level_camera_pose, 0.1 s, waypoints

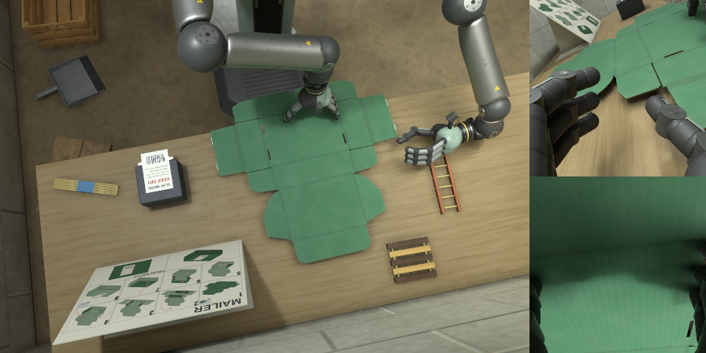R 147 1131 420, 4 99 -15, 98 -2 19, 126, tips 0 -77 144, 23 76 146, 0 74 146, -23 74 147. L 412 1083 299, -96 11 -26, -17 50 85, 40, tips 0 34 145, 23 -24 147, 0 -24 147, -23 -24 147. Base. Camera 2009, 0 98 20, 100 0 0
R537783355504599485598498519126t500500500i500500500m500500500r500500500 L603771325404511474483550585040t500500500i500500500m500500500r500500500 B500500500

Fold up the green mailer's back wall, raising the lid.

R537786356505596471598500519119t500512505i500495502m500498501 L603771325404511474483551584031t500495500i500505500m500505500r500505500
